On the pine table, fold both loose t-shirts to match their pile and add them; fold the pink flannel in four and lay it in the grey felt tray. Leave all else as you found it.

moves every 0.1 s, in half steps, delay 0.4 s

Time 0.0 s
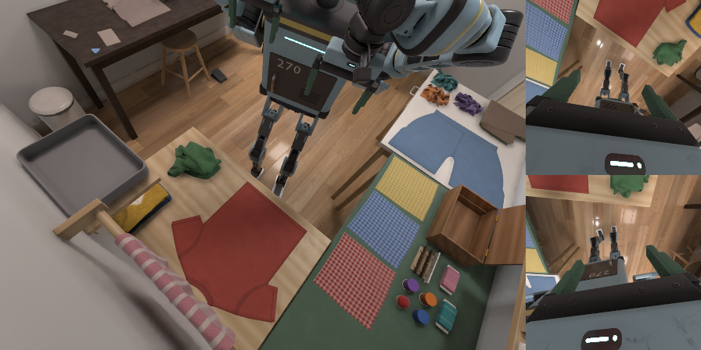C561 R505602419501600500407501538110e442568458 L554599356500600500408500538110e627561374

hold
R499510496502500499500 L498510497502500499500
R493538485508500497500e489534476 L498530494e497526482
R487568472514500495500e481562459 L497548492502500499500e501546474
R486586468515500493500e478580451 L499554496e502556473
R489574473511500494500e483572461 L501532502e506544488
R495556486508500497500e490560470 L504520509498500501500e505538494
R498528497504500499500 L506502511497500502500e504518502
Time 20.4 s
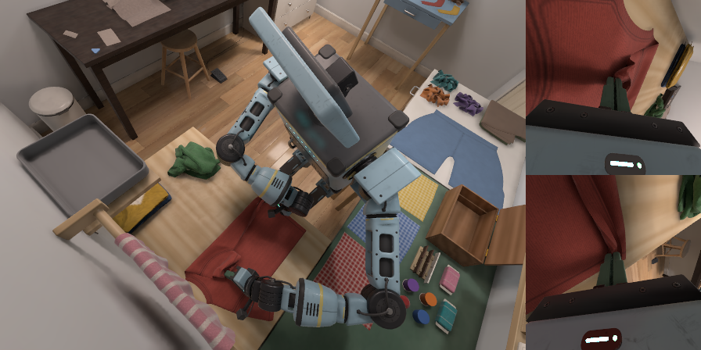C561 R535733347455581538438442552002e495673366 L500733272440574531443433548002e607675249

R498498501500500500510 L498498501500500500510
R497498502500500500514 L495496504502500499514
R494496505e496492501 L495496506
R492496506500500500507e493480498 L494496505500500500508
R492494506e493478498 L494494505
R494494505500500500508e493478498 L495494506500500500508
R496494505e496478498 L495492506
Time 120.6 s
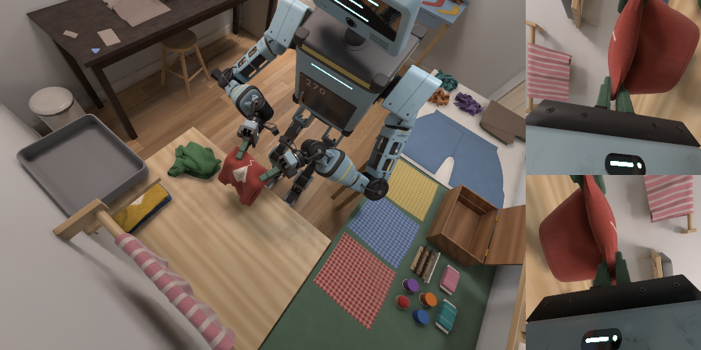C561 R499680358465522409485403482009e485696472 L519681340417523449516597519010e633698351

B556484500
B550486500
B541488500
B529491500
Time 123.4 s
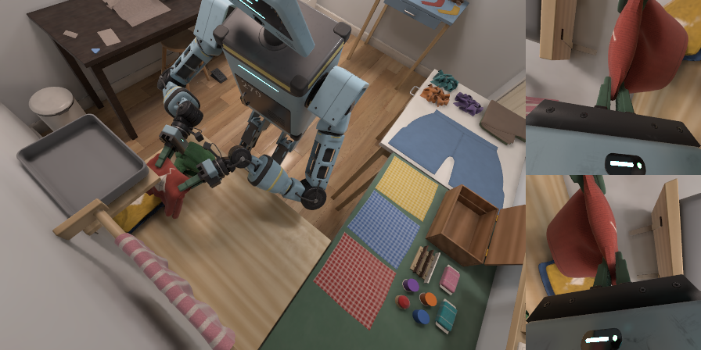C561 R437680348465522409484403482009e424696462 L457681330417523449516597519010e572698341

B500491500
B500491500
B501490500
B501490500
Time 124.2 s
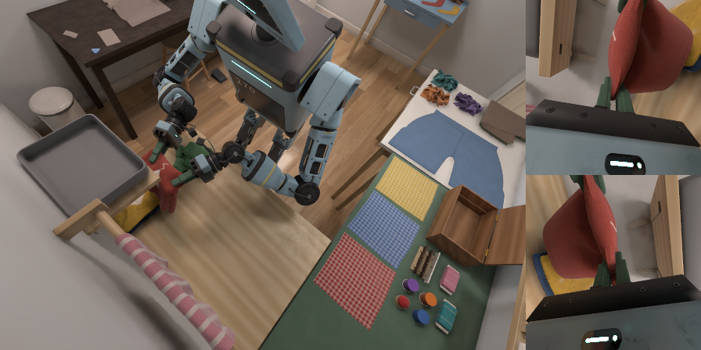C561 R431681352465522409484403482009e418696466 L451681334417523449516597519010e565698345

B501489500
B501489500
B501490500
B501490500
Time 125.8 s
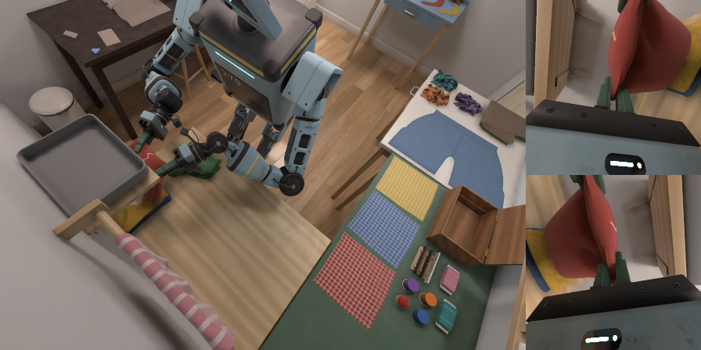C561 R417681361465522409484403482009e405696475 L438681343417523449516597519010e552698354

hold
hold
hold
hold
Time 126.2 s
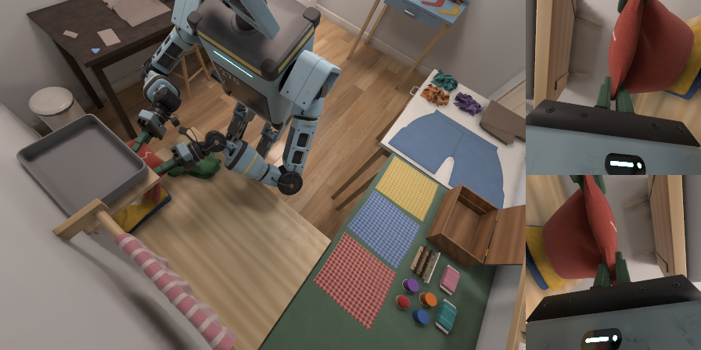C561 R416681361465522409484403482009e403696475 L436681343417523449516597519010e551698354

hold
hold
hold
hold
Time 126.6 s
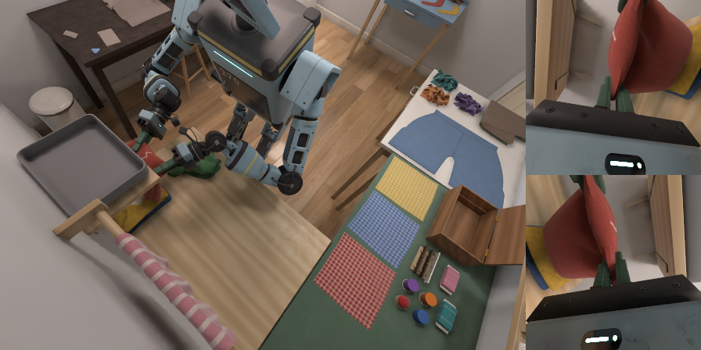C561 R416681361465522409484403482009e403696475 L437681343417523449516597519010e551698354

hold
hold
hold
hold
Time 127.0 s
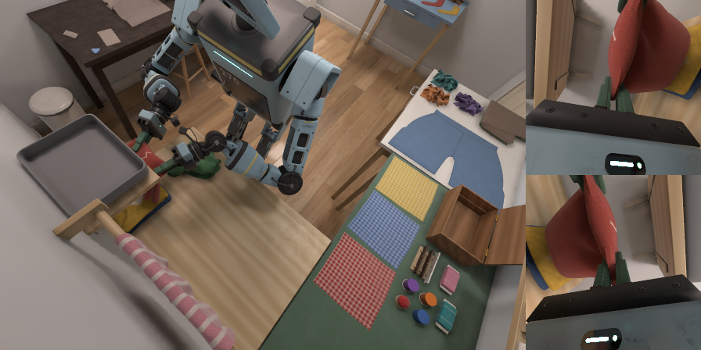C561 R416681361465522409484403482009e403696475 L437681343417523449516597519010e551698354

hold
hold
hold
hold
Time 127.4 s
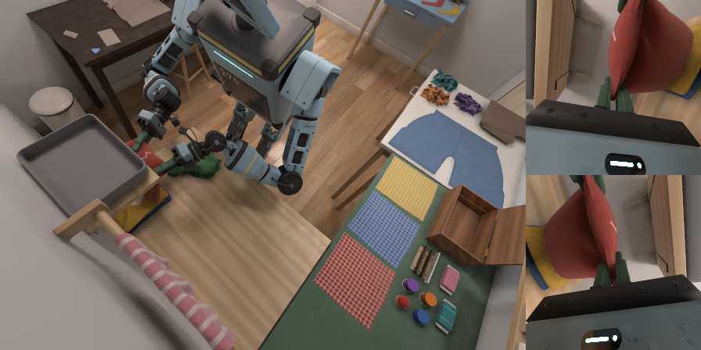C561 R416681361465522409484403482009e403696475 L437681343417523449516597519010e551698354

hold
hold
R489502496498498501500 L490502497498498501500
R479504489 L481504492497496502500
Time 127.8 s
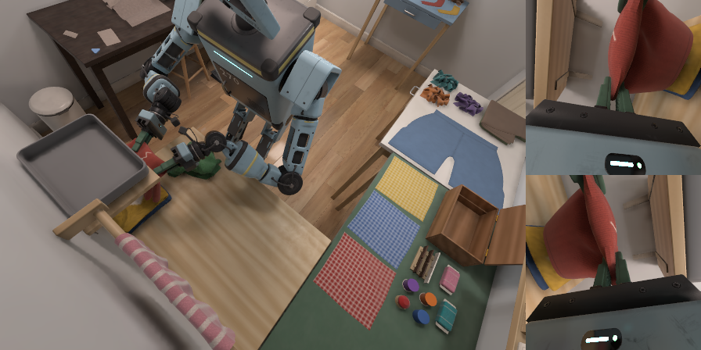C561 R416681361465522409484403482009e403696475 L437681343417523449516597519010e551698354

R468508484497496502500 L472506489497496502500
R463508481496496505500 L466506485495496504500
R460508477498496504500 L467506483495496504500
R465506474497496502500 L470504480497496502500
R467504473 L471502475
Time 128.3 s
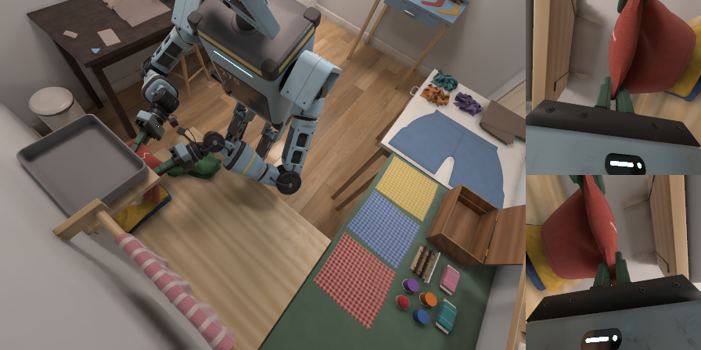C561 R413681359466521408485403483009e402695476 L434682342418522447515597517010e548699356

R467504470498498501500 L470504470500498503500
R466502465 L467504467
R464502462498500501500 L466502465498500501500
R464500459 L464500462
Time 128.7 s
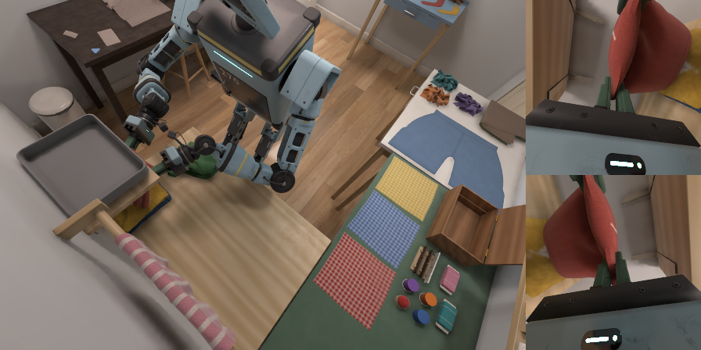C561 R405683354468518407488402485009e400692476 L427683338419518444512598515010e542698357

R464502462498500501500 L465502461498500501500
R465502464 L465504461
R468502464 L468502464498500501500
R469500466498500501500 L470502467
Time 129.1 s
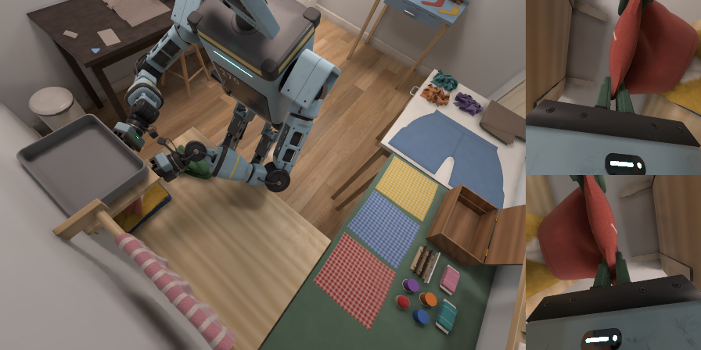C561 R398683346468517407489402486009e399690470 L420683330419517444511598514010e537696355

R473500471 L473500471
R477502477 L477502477
R484500482 L484500482498500501500
R493500490 L493500490
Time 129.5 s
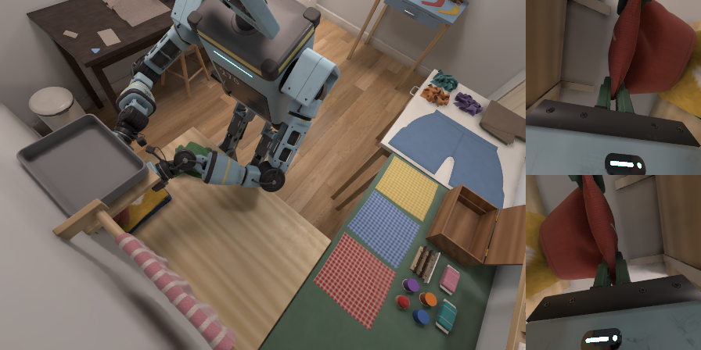C561 R391684338468516406490401487009e398688464 L412684322419515444510599513010e531693354

R498500497 L498498497
L500500500
hold
hold
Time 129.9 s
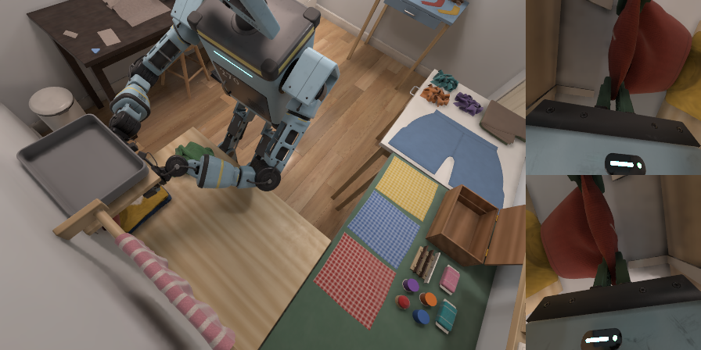C561 R386684333468515406490401488009e398687461 L408684317419515443509599512010e528691354

hold
hold
hold
hold
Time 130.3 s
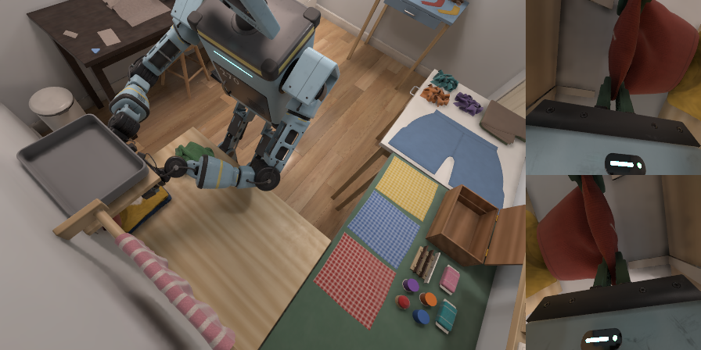C561 R386684333468515406490401487009e398686461 L408684317419515443509599512010e527691354

hold
hold
hold
hold
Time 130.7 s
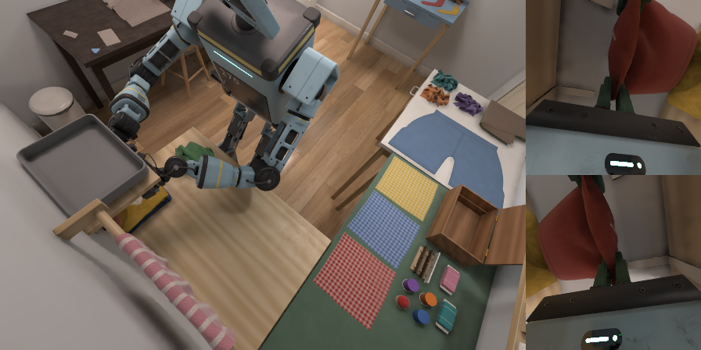C561 R386684333468515406490401488009e398686461 L408684317419515443509599512010e528691354

hold
hold
hold
hold
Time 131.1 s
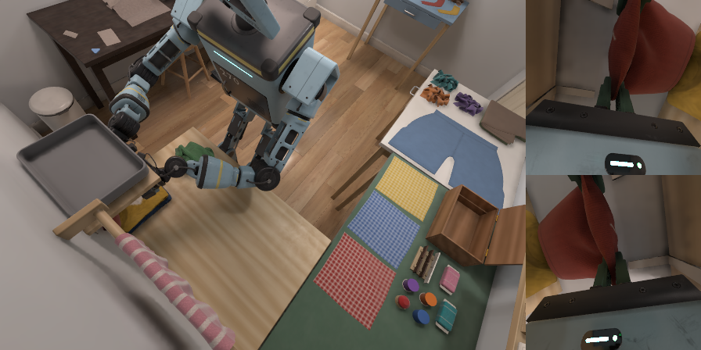C561 R386684333468515406490401487009e398686461 L408684317419515443509599512010e528691354

hold
hold
R501504502 L501504502502500499500
R504508505 L502508503
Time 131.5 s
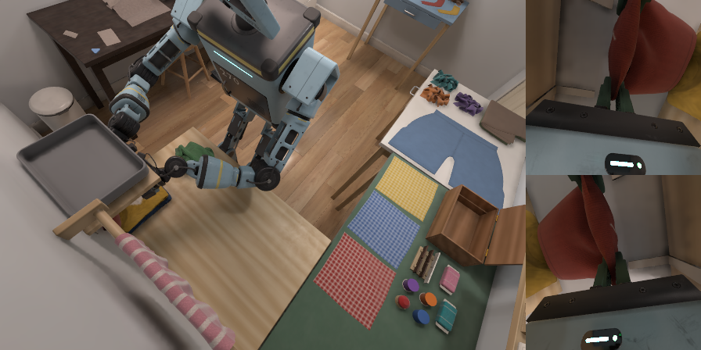C561 R386684333468515406490401487009e398686461 L408684317419515443509599512010e528691354

R505514506502500499500 L505514506502500499500
R505516506503500498500 L506516508502500499500
R506518508503500498500 L506518508503500498500
R508516511503500498500 L507516510503500498500
R510516513505500496500 L510516513505500496500
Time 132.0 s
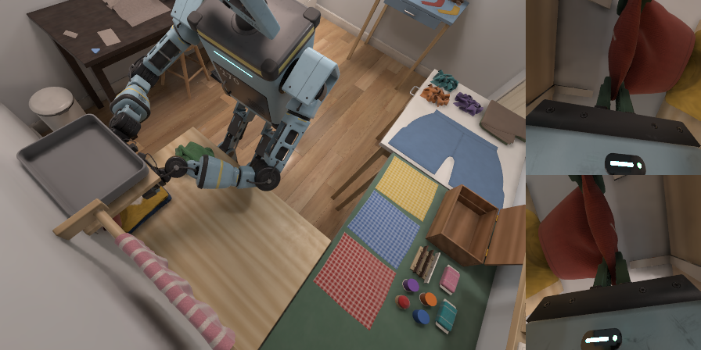C561 R387686334468515406490401487009e399687461 L408686318419516444510599513010e528691354

R514516515505498496500 L512516516505500496500
R515516519505500496500 L515516519505500496500
R517516522505500496500 L518516524505500496500
R519516525505500496500 L519514525506500495500e517506499
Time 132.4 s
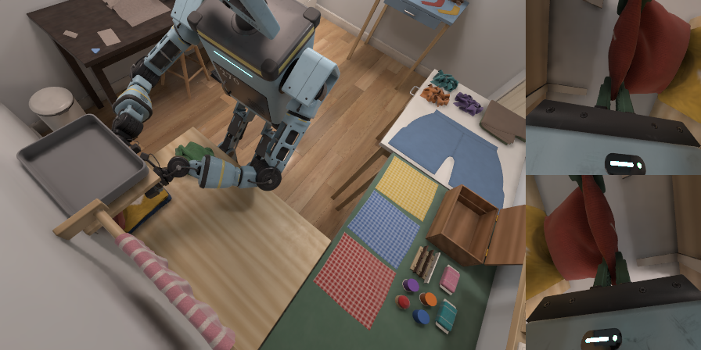C561 R388689336469519407488402484009e399688463 L410689320419519444512598516010e530693355

R519518525506500495500 L519516525506500495500e517506499
R518518524506500495500 L518518524506500495500
R517518522506500495500 L517522522506500495500
R519522521506500495500 L516522521506500495500
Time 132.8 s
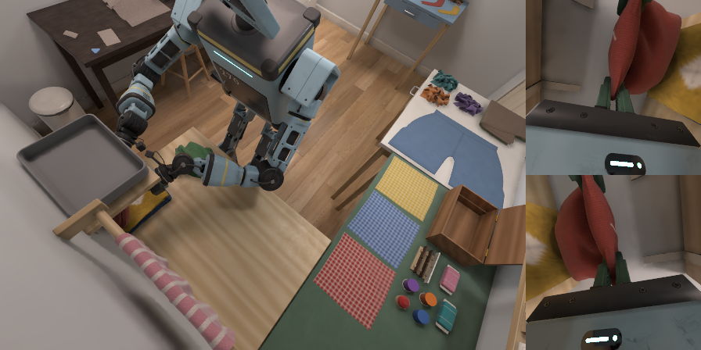C561 R392693341469523408485403481009e399690467 L414693325420523445515597520010e533695356

R517526522508500494500 L516526521508500494500
R516528521508500494500 L516526521508500494500
R515528519508500494500 L516528521508500494497
R516530518508500494500 L515530519508500494500
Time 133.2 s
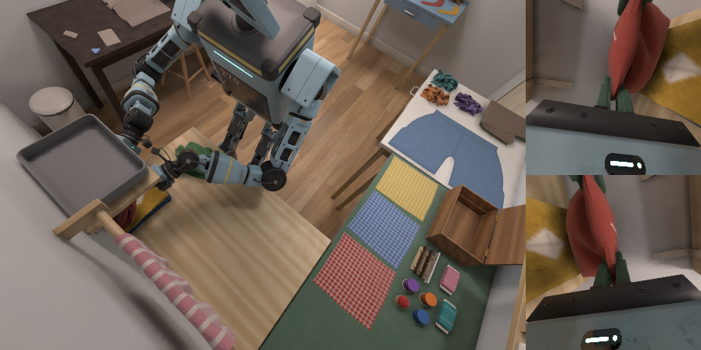C561 R396697346470528409482405476009e399691471 L417697330421529446518595524010e536697357

R513528518506500495500 L513528518506500495500
R511524514506500495500 L511524514505500496500
R507518510505500496500 L507518510505500496500
R504510505 L504510505
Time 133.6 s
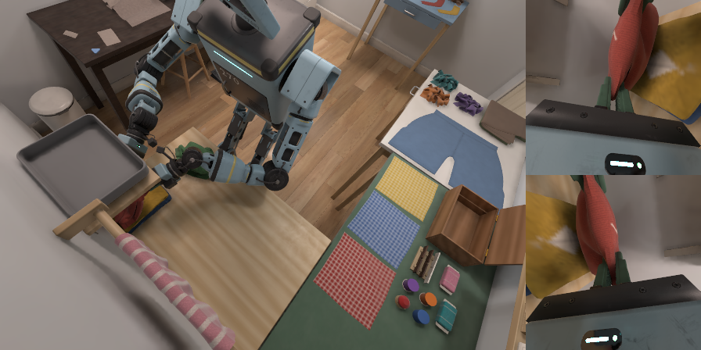C561 R399703350472535411478407471009e399692475 L421703334422535448522593530009e539699359

hold
hold
hold
hold
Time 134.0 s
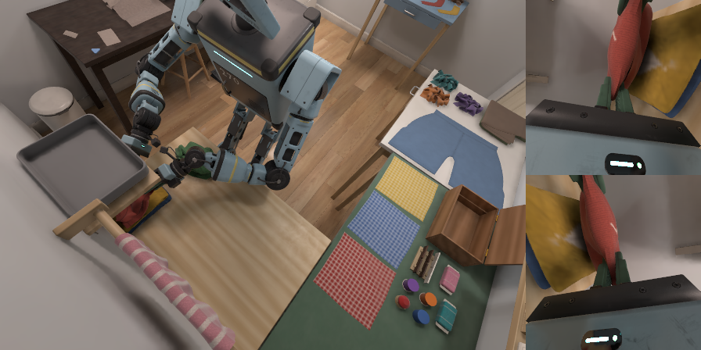C561 R401707353472538412476409468009e400693476 L422707336423539449524591533009e540700360

hold
L500498500
hold
hold
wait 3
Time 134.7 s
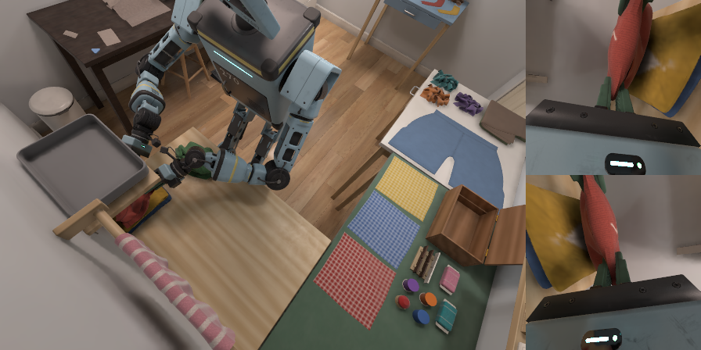C561 R401707353472538412476408468009e400693476 L422707336423539449524591533009e540700360

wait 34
R504508505503500498500 L504508505502500499500
R507518510505500496500 L507518510505500496500
R510526513506500495500e498500507 L510526513506500495500
R512528513506500495500e500500507 L511530514506500495500
R512530513506500495500e502504506 L512532513508502494500
R512530513508502494500e505504506 L511530512508502494500
R508530511508502494500 L510530510508500494500
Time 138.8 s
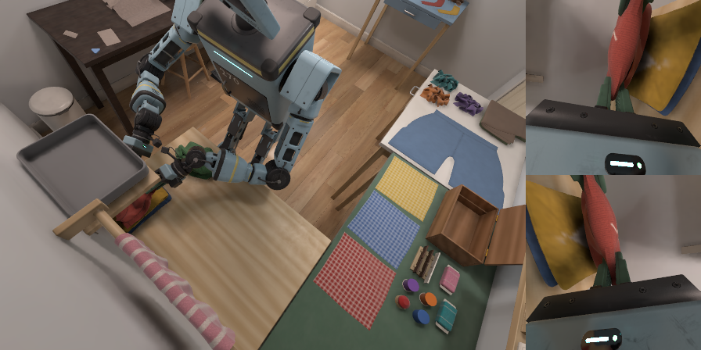C561 R402710354473541413474410465009e400693477 L424710338424541450526590535009e541701361

R509526508506500495500 L506526508506500495500
R509530508508500494500 L506528508507502492500
R505526506508500494500 L505526506508502494500
R504522505506500495500 L504522505506500495500
